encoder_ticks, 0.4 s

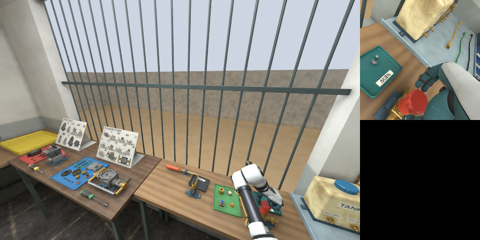R joints 32 18 73 -23 -107 89, 478 -476 123, 1 -1 -100, -26 -97 0, 50, tips 15 14 124, 24 79 126, 6 79 126, -10 40 66, -21 39 59. Torso joints 412. Base. Camera 89 -11 735, 93 -7 -35, -7 -100 0
2412,2253,2875,1787,831,3060,50,15,14,124,24,79,126,6,79,126,-10,40,66,-21,39,59,412,0,0,2048

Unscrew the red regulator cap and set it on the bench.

2429,2248,2849,1780,814,3079,48,15,16,124,23,77,126,6,77,126,-10,40,66,-21,39,59,412,0,0,2048
